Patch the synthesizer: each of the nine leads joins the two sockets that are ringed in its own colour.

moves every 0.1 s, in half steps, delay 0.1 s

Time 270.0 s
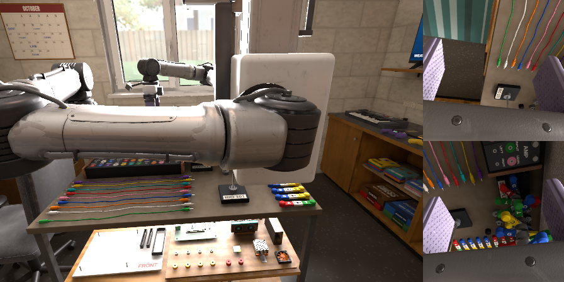C522 R435560490500600500494500600094e498526540 L411562395500600500494500600094e433525316

hold
R500496500 L500496500
R500486500e500486500 L500486500e500486500
R500474500e500472500 L500472500e500472500
R500460500e500460500 L500460500e500460500
R500450500e500456500 L500452500e500454500
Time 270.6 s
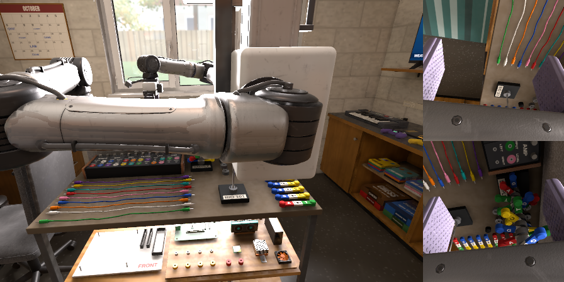C522 R435556490500600500494500600094e498523540 L411558395500600500494500600094e433522316

R500446500e499454499 L500446500e500452500
R500452500e499456499 L499452501e500454500
R500458500e500458500 L500458500e500458500
R500458500e500458500 L500458500e500458500
R500458500e500458500 L500456500e500458500
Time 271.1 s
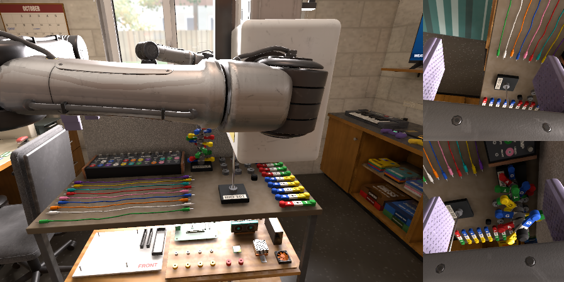C522 R435543490500600500494500600094e498512540 L411545395500600500495500600094e433510317

R500458500e500458500 L500456500e500458500
R500458500e500456500 L500458500e500458500
R500458500e500456500 L500460500e500458500
R500458500e500456500 L500460500e500458500
R500458500e500456500 L500458500e500456500
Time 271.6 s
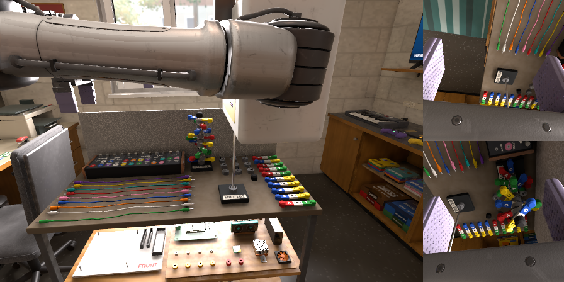C522 R435532490500600500494500600094e498501540 L411534395500600500494500600094e433499317

R500456500e500456500 L500456500e500454500
R500460500e500458500 L500460500e500458500
R500470500e501460501 L500470500e500464500
R500484500e501476501 L500484500
hold
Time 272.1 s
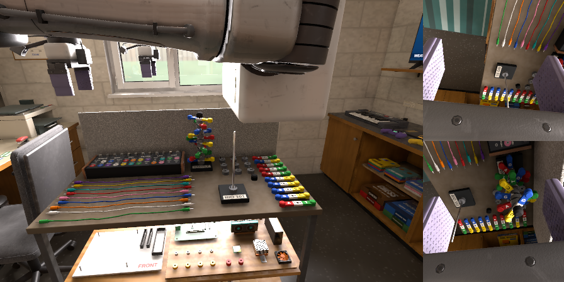C522 R435522490500600500494500600094e498490540 L411524395500600500494500600094e433489317

hold
hold
hold
hold
B500500498
B500500493
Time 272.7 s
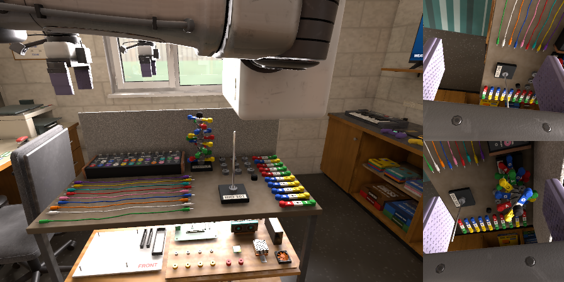C522 R435522490500600500494500600094e498489540 L411524395500600500494500600094e433488316

B500500485
B500500476
B500500468
B500500461
B500500454
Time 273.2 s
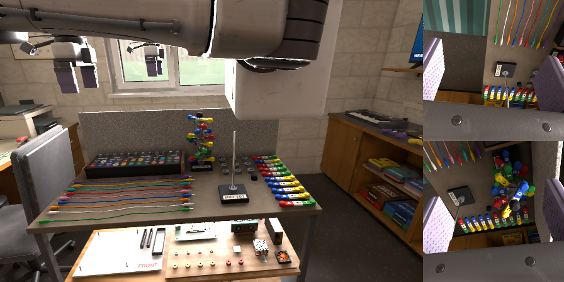C522 R441522496500600500501500600094e508489542 L412524402500600500501500600094e428488323

B500500447
B500500441
B500500435
B500500430
B500500426
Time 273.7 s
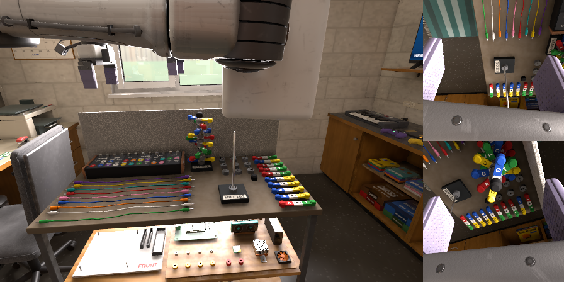C522 R467522514500600500523500597094e546489543 L417524428500600500523500597094e415488350

B500500422
B500500418
B500500415
B500500413
B500500412
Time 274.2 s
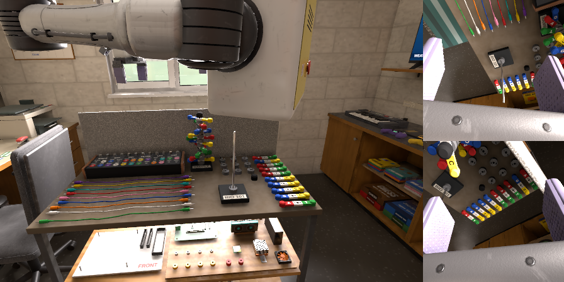C522 R500522526500600500547500588094e581489536 L431524457500600500547500588094e409488379

B500500412
B500500412
B500500414
B500500415
B500500418
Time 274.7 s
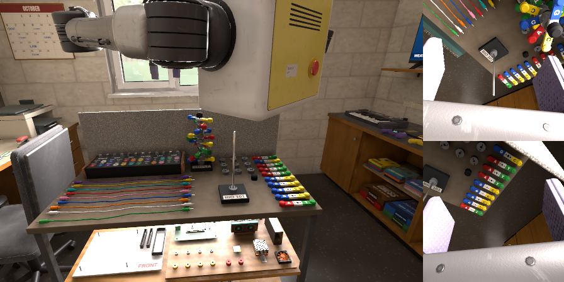C522 R544522529500600500572500569094e624489513 L456524485500600500572500569094e411488418

B500500421
B500500425
B500500429
B500500435
B500500441
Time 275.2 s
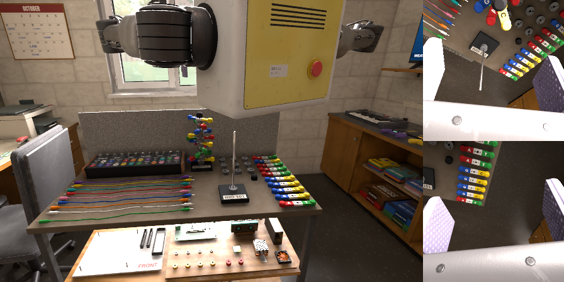C522 R582522521500600500589500547094e654489483 L486524502500600500589500546094e423488450

B500500447
B500500453
B500500460
B500500468
B500500476
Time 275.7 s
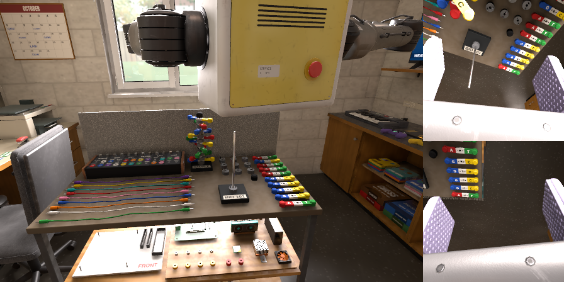C522 R606522509500600500596500529094e669489459 L507524509500600500596500529094e436488469

B500500483
B500500491
hold
hold
hold
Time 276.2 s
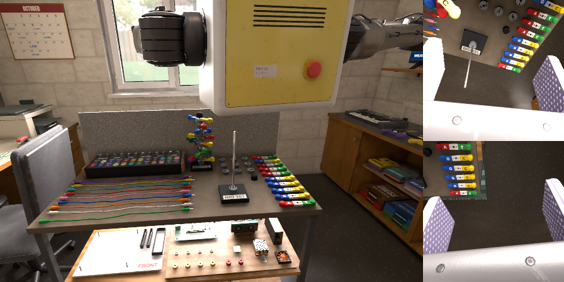C522 R612522505500600500597500524094e673489451 L513524510500600500597500524094e441488474

hold
L473514488497504503460
L443528476493510504460
L416540467489516506460
L406544463486522509500
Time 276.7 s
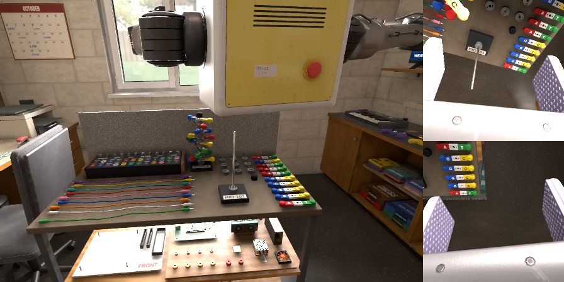C522 R612522505500600500597500524094e672489452 L508527508498600498598502521094e436489473

L400546460483526512460
L397546460483528512460
L397546460483526512460e434510457
L398548459483526512463e439484454
L398546459483526512500e446482455
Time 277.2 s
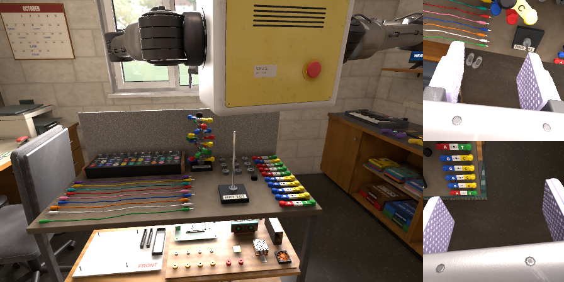C522 R612522505500600500597500524094e672489452 L482539498487598486599512498052e418495463

Re500504500 L397546460483526512500
L397546460482526513500
L398544462483528512500
L398548462483528512500e461498454
L398546462485526513500e462492456
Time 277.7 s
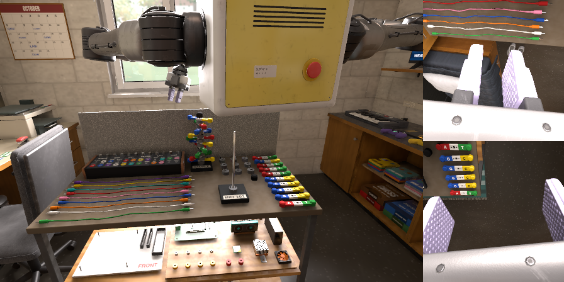C522 R612522505500600500597500524094e672489452 L456551488473593477594520472024e404495450

Re500498500 L397544463485526513500e465498456
L400546463483526512500e465510453
L398548462483526512500e469514451
L398544462483526512500e472510454
L397548463483528512500
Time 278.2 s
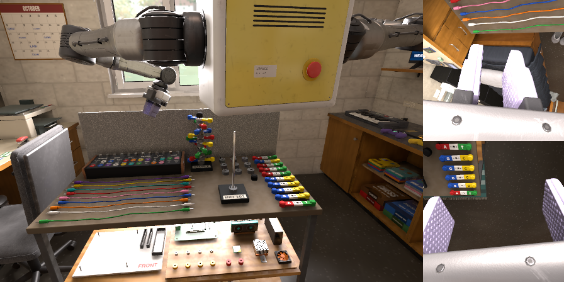C522 R612522505500600500597500524094e672489452 L429563479457586472582524448024e394495438

L400548463483528512500
L400546463485526513500
L400546463485526513500
L400546463483528512500
L400548463483528512500
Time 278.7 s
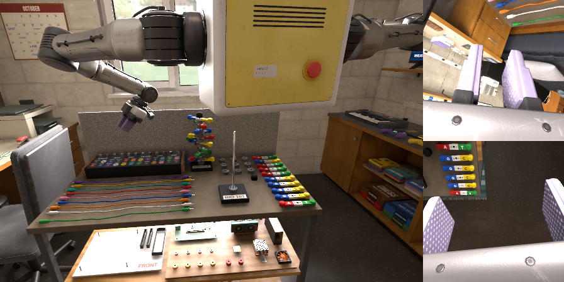C522 R612522505500600500597500524094e672489452 L402575470441576473564523426024e387499426

L400548463483526512500e485522455
L400548463483526512500e486532451
L400548463483528512500e487534449
L401550465485528513500e490534452
L404554467485528513500e495534462
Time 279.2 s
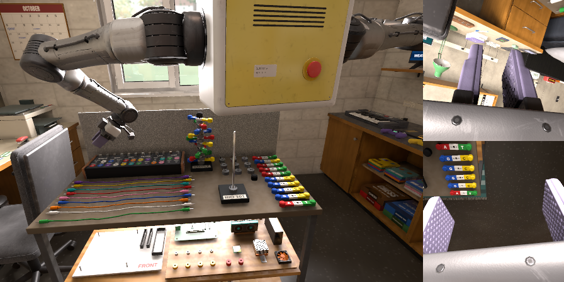C522 R612522505500600500597500524094e672489452 L373589460426564479539515409024e383507411

L411562469486526512500e499536472
L420574474485526510500e505540491
L431586476485526510500e511550505
L449590484486526512500e519562515
L463590490489522509500e523566519
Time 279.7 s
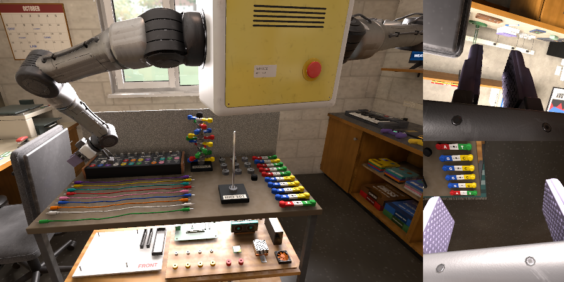C522 R612522505500600500597500524094e672489452 L354605453417554487518505402024e384516409

L479580494493514504500
L489564497
L496536502
L500514503
hold
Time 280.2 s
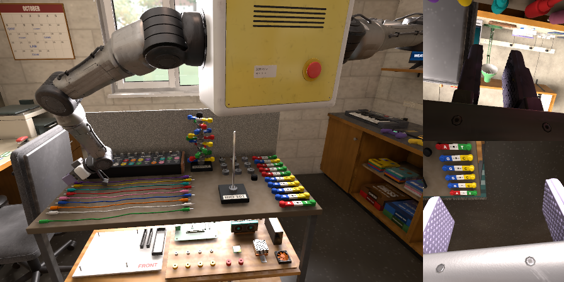C522 R612522505500600500597500524094e672489452 L347623451414550493507499400024e389529414

hold
L501528501
L500552503
L503558503
L503544503
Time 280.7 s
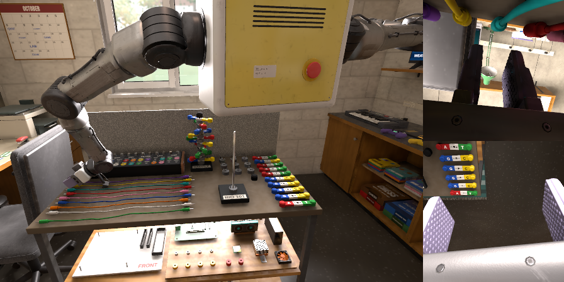C522 R612522505500600500597500524094e672489452 L347628451414550493508500400024e392533416

L500524500
hold
L499510499500502500476
hold
hold
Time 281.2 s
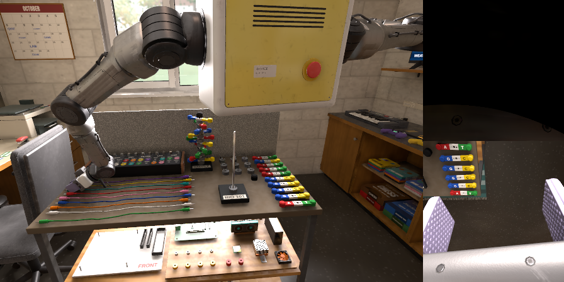C522 R612522505500600500597500524094e672489452 L348633451413549493507500400024e395537417

hold
L499512499
hold
L500512497500500497500
hold
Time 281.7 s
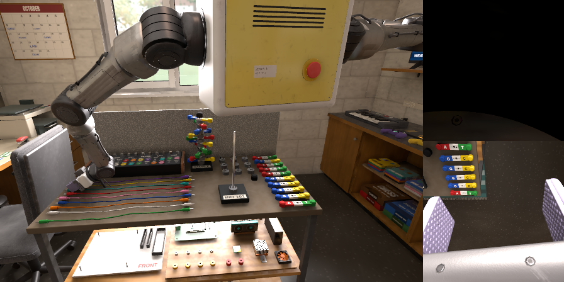C522 R612522505500600500597500524094e672489452 L347633452413549494507500400010e395538417

hold
hold
L508482500501498496500
L517452502505496491500
L520430508514488485500e460428473
L523428513519482480500
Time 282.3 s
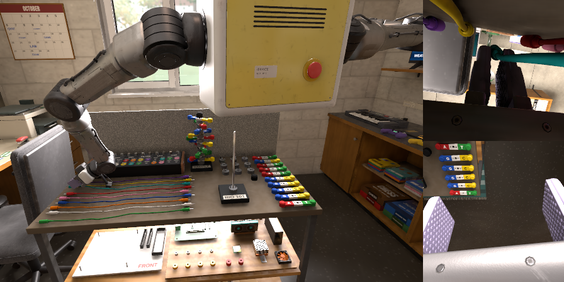C522 R612522505500600500597500524094e672489452 L350625452416555493511504401010e390529414

L529436519523478475500
L533444520525478474500
L536448523523478475500
L539452526523480475500
L540458527522480474500
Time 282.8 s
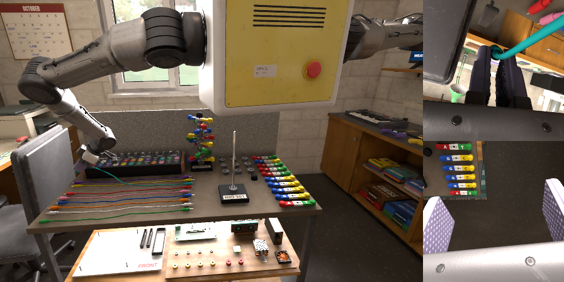C522 R612522505500600500597500524094e672489452 L358612457431572491530518406010e384519407

L540462527523478472500
L540466530523478475500
L542470531523478475500
L545472531523480475500
L545472531525480474500
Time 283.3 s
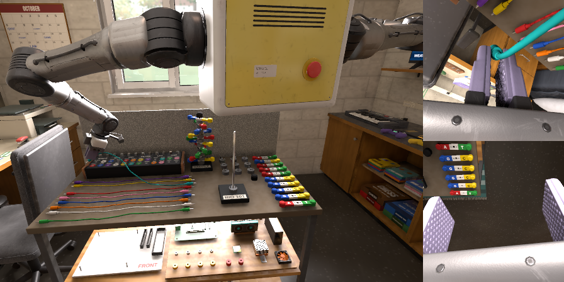C522 R612522505500600500597500524094e672489452 L369602464450587496552526419010e382513402

L543474530523478475500
L543474530522478474500
L545476531522480474500
L543476530525480474500
L543476527525480474500
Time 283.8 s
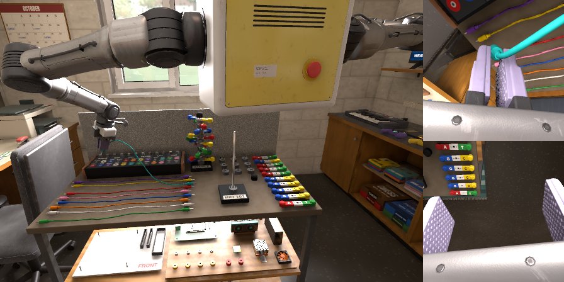C522 R612522505500600500597500524094e672489452 L381595472471595508572527436010e381510399

L543476527523478475500
L545478528522478474500e498492496
L546480530523480475500e498492496
L546486530523480475500
L546498527523480475500
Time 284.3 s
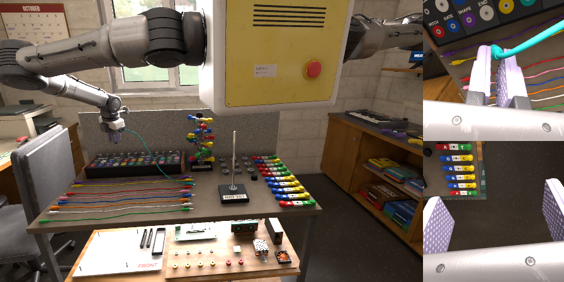C522 R612522505500600500597500524094e672489452 L393589480492596526589519459010e380508397

L540518524523480472500
L534538519525480474500
L522556512523478475500
L513568504522480477500
L504576501515488484500
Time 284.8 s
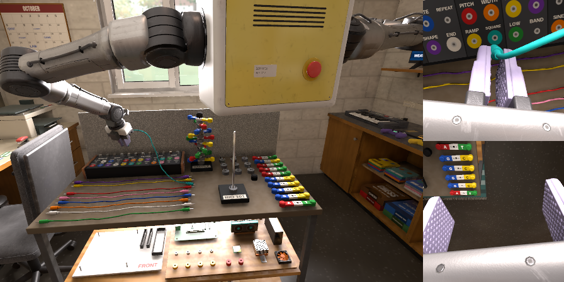C522 R612522505500600500597500524094e672489452 L401598484506590543597505477010e381513397

L500576497507494493500
L500564500
L499546499
L500524500500500500500
L499510499
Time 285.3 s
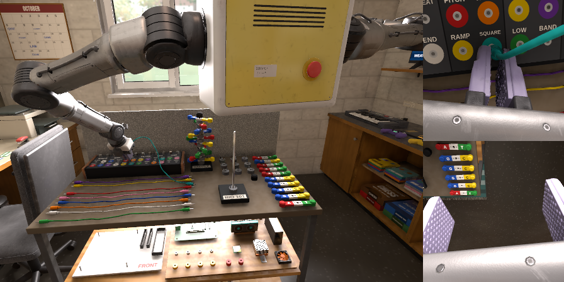C522 R612522505500600500597500524094e672489452 L401614484509587548598501481010e383521400

hold
hold
hold
L500502500
L501506501
